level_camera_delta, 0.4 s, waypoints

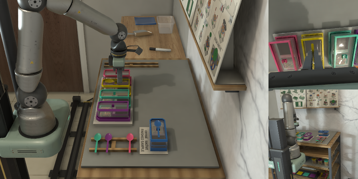R -67 710 1213, 0 100 0, -1 0 -100, 5. Base. Camera 799, 0 53 85, 100 0 0

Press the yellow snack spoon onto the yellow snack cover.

R500512500500500500495
